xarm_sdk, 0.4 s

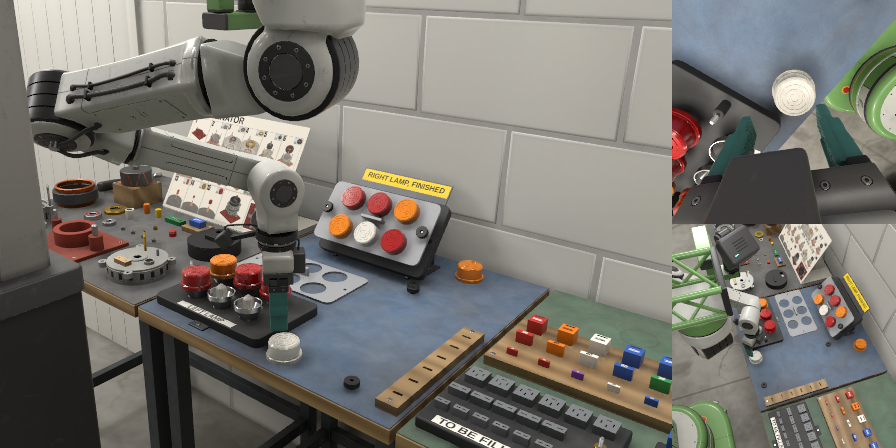R 470 181 78, 0 0 -100, -70 -72 0, 70. Base. Camera -261 -526 613, 73 58 -35, 63 -78 2
arm.set_servo_cartesian([470.5, 180.6, 78.0, -179.8, -0.1, -44.3])
arm.set_gripper_position(631)
base.move(0.0, 0.0, 0.0)

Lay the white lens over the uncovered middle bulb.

arm.set_servo_cartesian([465.3, 162.0, 63.6, -180.0, 0.0, -44.4])
base.move(0.1, -0.1, 0.0)
